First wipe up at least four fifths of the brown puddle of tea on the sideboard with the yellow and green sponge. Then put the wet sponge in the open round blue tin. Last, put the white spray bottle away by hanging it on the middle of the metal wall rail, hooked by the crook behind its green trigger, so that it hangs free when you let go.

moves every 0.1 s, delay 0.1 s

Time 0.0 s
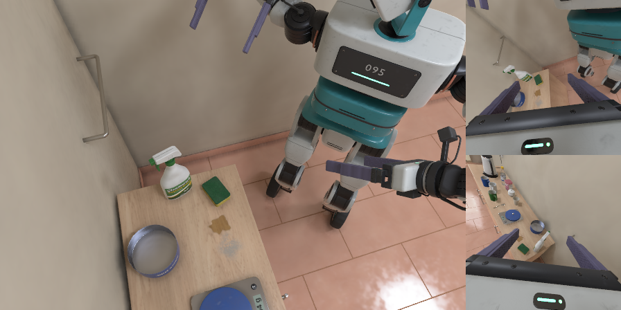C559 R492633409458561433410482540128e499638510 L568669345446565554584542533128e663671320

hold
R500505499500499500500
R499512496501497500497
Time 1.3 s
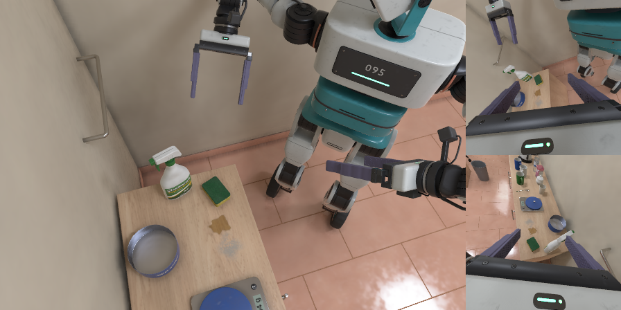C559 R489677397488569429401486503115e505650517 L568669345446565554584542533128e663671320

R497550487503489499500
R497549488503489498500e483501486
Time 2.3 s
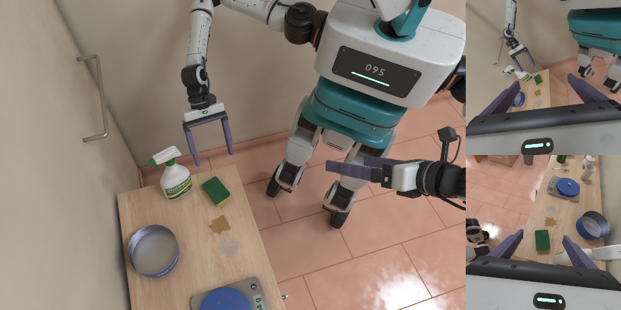C559 R486729383521576439408494460105e484653494 L568669345446565554584542533128e663671320

R497547489503489499496
R497544490503490499500
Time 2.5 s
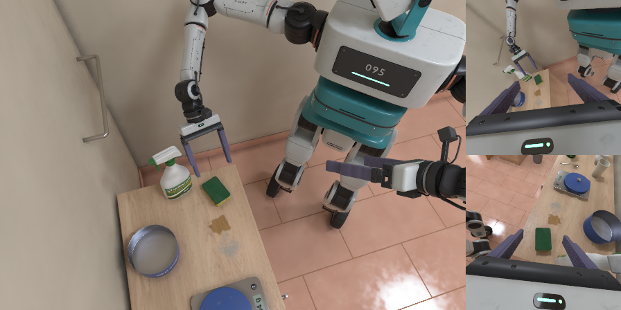C559 R486740380528577443412497452105e479656486 L568669345446565554584542533128e663671320

R497535492503492499500
R498525494502494500500
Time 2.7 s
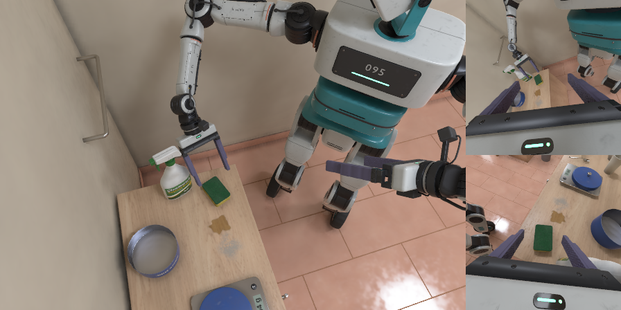C559 R485750378534578447416499445101e476660478 L568669345446565554584542533128e663671320

R499514496
R499505499500499501500
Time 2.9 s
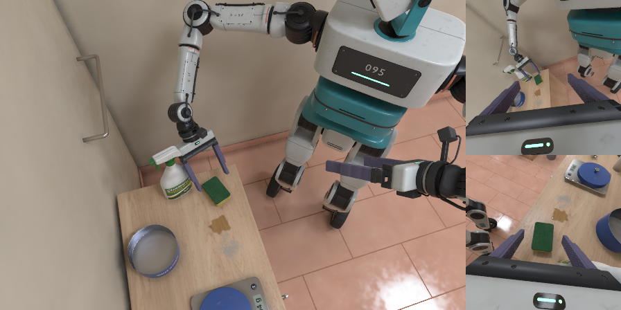C559 R485756376537579450420500441101e475663472 L568669345446565554584542533128e663671320

hold
hold
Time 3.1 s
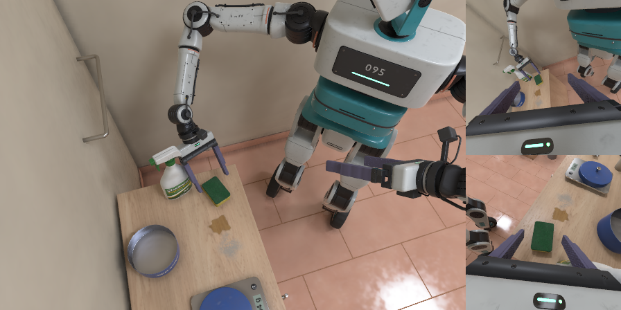C559 R484757376537579451420500440101e475664471 L568669345446565554584542533128e663671320

R500500500
R501503499500500500495
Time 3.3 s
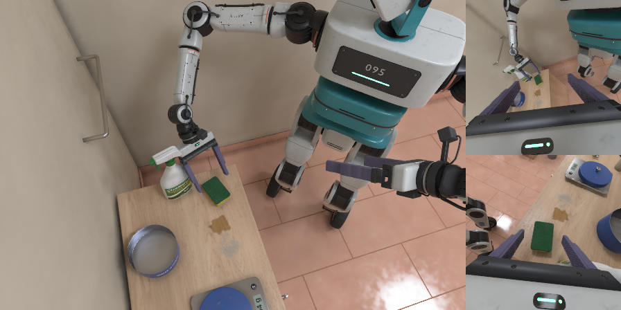C559 R484757376537579450420500440101e475664471 L568669345446565554584542533128e663671320

R502509497
R504516495500500500487
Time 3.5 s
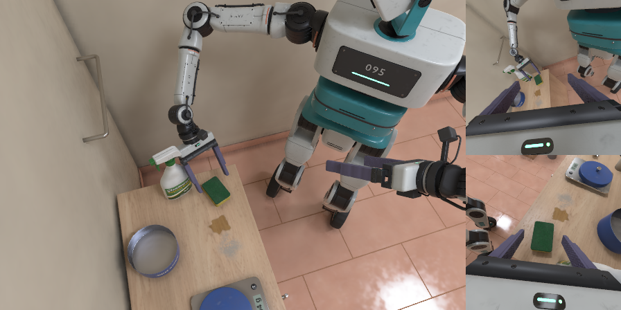C559 R485758375537579451420500440101e475664471 L568669346446565554584542533128e663671320

R505522493e498508484
R505522493500501500496
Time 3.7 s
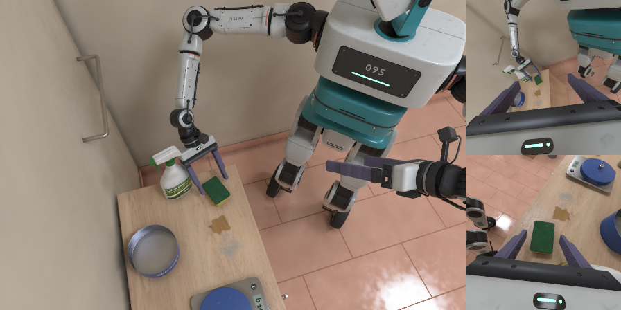C559 R485761375537579451420500440088e475666469 L568669345446565554584542533128e663671320

R503518494500501500500
R503513496501500499464
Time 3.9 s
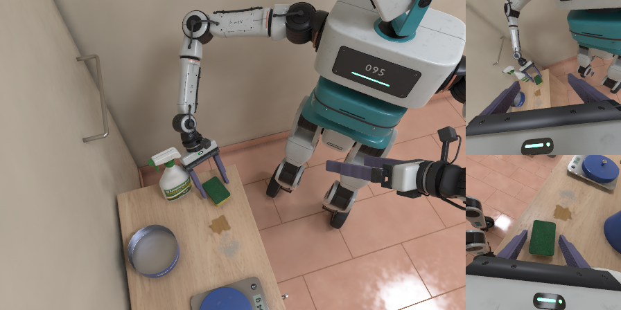C559 R487766373536579450419499441084e474668466 L569669346446565554584542533128e663671320

hold
hold
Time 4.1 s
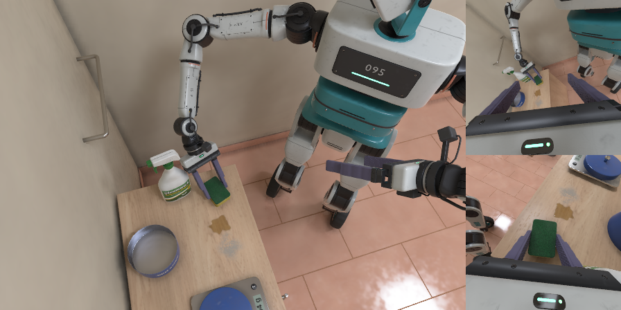C559 R487769372536579451419500441055e474669464 L568669346446565554584542533128e663671320

R501501500
R501496499500500500500
